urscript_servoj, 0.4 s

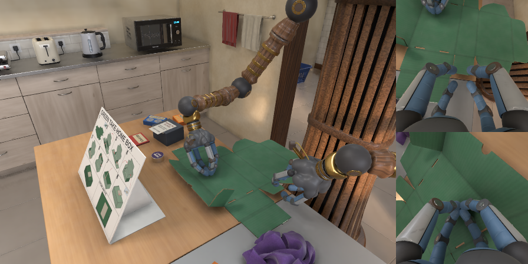R joints 61 29 -77 95 60 -88 112, 621 -136 816, 0 55 -83, 1 -83 -55, 2, tips 0 -17 178, 12 -6 177, 0 4 171, -12 -6 177. L joints 83 52 -114 120 75 -64 93, 477 130 869, 1 -63 -78, -57 -64 51, 39, tips 0 30 179, 30 0 179, 0 -29 178, -30 0 178. Torso joints 420. Base. Camera 1096 554 1487, -46 -74 -50, -85 53 -1
servoj([1.0577, 0.5021, -1.3399, 1.6587, 1.0416, -1.5343, 1.9596]) # right
rq_move(253) # right
set_thumb([0.000, -0.017, 0.178]) # right
set_index([0.012, -0.006, 0.177]) # right
set_middle([0.000, 0.004, 0.171]) # right
set_ring([-0.012, -0.006, 0.177]) # right
servoj([1.4488, 0.9103, -1.9974, 2.0889, 1.3162, -1.1227, 1.6278]) # left
rq_move(204) # left
set_thumb([0.000, 0.030, 0.179]) # left
set_index([0.030, 0.000, 0.179]) # left
set_middle([0.000, -0.029, 0.178]) # left
set_ring([-0.030, 0.000, 0.178]) # left
set_torso([0.420])
set_base([0.000, 0.000, 0.0000])

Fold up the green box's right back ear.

servoj([1.0535, 0.4968, -1.3417, 1.6410, 1.0390, -1.5225, 1.9499]) # right
rq_move(246) # right
set_thumb([0.000, -0.015, 0.176]) # right
set_index([0.012, -0.002, 0.177]) # right
set_middle([0.001, 0.012, 0.176]) # right
set_ring([-0.012, -0.001, 0.177]) # right
servoj([1.4644, 0.9287, -2.0149, 2.0598, 1.3560, -1.0932, 1.4115]) # left
rq_move(203) # left
set_thumb([0.000, 0.030, 0.178]) # left
set_middle([0.000, -0.030, 0.178]) # left
set_ring([-0.031, 0.000, 0.178]) # left
set_torso([0.419])
set_base([0.000, 0.000, 0.0001])
